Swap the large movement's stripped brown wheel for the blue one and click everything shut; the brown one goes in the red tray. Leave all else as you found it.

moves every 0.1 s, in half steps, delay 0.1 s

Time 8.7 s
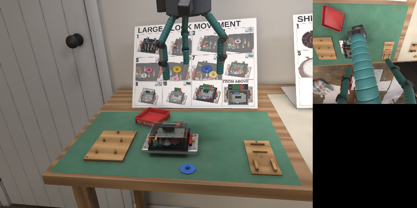C524 R516548397500600502584499554128e541448349

hold
B505500500
B516500500
B526500500
B527500500
B517500500
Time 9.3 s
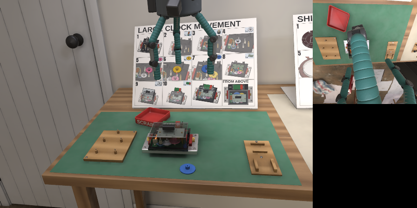C524 R509548399500600502584499554128e535448350

hold
hold
hold
hold
hold
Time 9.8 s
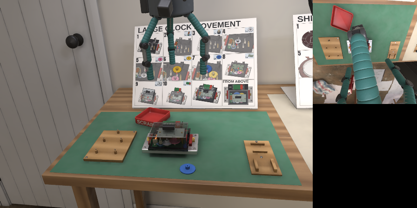C524 R506548399500600502584499554128e531448351

hold
hold
R498504497501504502460
R495510491502510503460
R491518485506520506460
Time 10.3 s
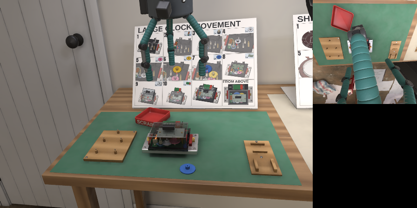C524 R506549399499600503586499552126e531448351

R489524478510528508460
R487528475510532508460
R487528475508532509460
R487530475508532509460
R487530475509532511460
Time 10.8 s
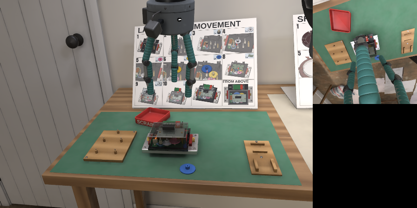C524 R503556393493599511596504527084e529446345

R486528473509532511460
R487528475509532511460
R487530475507532512500
R488532477507530512500
R492528482506526510500
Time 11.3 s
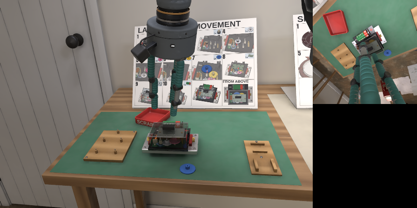C524 R500564386487597521599514497039e526446339

R494520485504520507500
R496512493502512503500
hold
hold
hold
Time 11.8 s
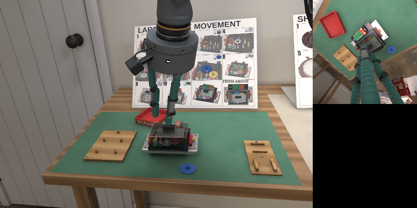C524 R498568383486596526597519485030e524448337

R500504500492500498500
R498510501485500495500
R499516505479500492500
R498520504474500487500
R499520503475500485500
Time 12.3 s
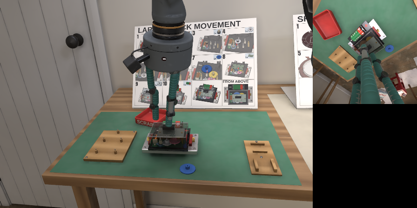C524 R498571384491599514598512483030e522450341

R499518503479500484500
R499518503488500491500
R500520500495500496500
hold
R499504498
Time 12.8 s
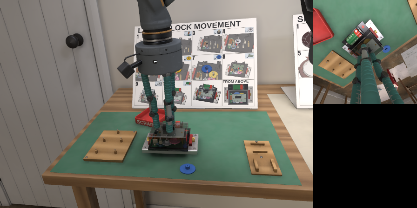C524 R498576384501600500598499482030e518458350

hold
hold
R500500500500500500469
hold
hold
hold
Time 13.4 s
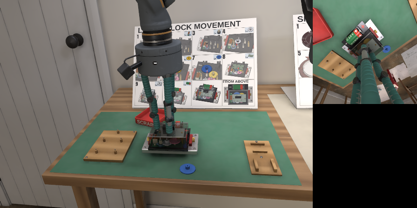C524 R498576384501600501598500482026e518458350

hold
hold
hold
hold
R500498500
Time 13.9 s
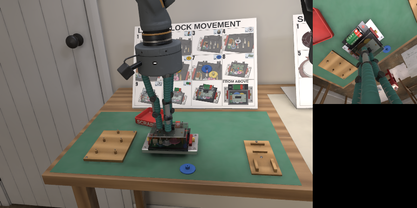C524 R498576384500600501598500482015e518458350

R500486500
R500470500
R501446497
R502434499
R512444500
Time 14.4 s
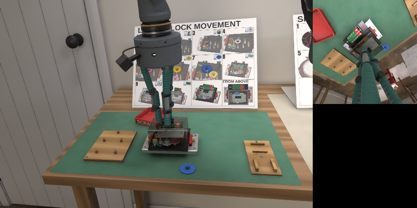C524 R498570384500600501598500482014e519455348

R527462503
R559488505
R585508506
R596524506
R596534506
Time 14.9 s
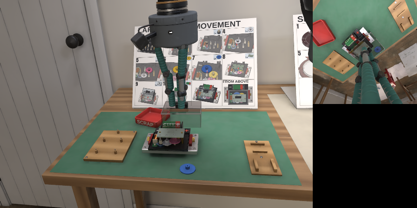C524 R509562385500600501598500483014e528448345

R586548505
R575556505
R546556503
R517550501
R502538499
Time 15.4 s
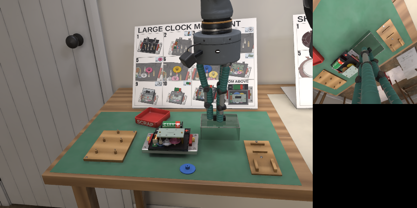C524 R530575387500600500598500482014e538452355

R497526499
R500514500
hold
hold
R500500500
